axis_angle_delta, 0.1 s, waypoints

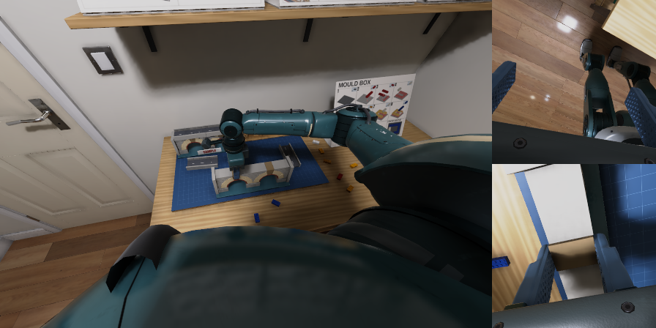R 443 -163 933, 0 0 -100, 96 -26 0, 39. L 300 301 1193, 0 0 -100, 0 -100 0, 110. Base. Head -26 50. Camera 98 -34 1410, 57 -28 -77, -44 -90 0

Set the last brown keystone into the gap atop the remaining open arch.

right position: 0.0 0.0 -0.2; rotation: -0.69 0.31 0.65 0.4; gripper: 3.5
left position: 0.0 0.0 0.0
base: 0.0 0.0 0.0
head: 0.0 -0.1
